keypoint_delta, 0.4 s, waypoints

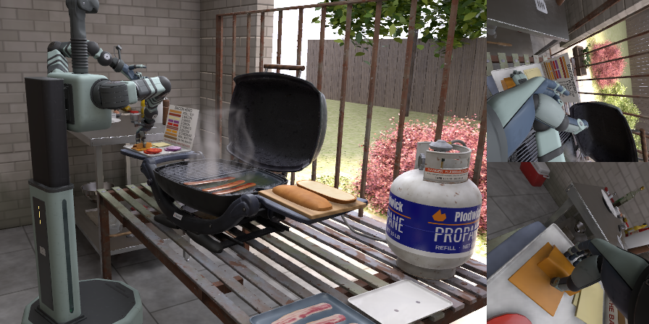R -522 490 2358, 3 100 -4, -62 5 78, 49, tips 12 11 105, 18 71 106, 4 75 105, -11 68 102. L -485 114 2313, 100 -1 3, 1 -77 -64, 39, tips 12 -4 104, 13 -74 105, 6 -37 62, -8 -34 55. Base. Camera 772, 1 24 97, 100 -2 0

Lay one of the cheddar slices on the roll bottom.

R498500502493500508507499491t500506499i500494499m500497500r500497500 L500500500499500500499500500t500501499i500500500m500500499r500500500 B500500500
